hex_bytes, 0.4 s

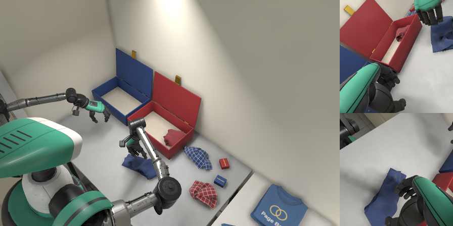R -158 1093 743, 41 87 -27, -73 49 48, 56, tips 15 11 124, 21 82 125, 4 82 125, -12 82 121, -28 85 110. L -388 1071 963, 0 100 1, -98 1 -20, 36, tips 15 -21 124, 21 -72 125, 4 -72 125, -12 -72 121, -27 -75 109. Base. Camera 1205, -1 73 69, 100 1 0

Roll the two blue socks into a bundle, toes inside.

7E464E83C58F85D8E06968008008008008008008008008008008008008008008008008008008008008009F7800800800800800800800800800800800800800800800800800800
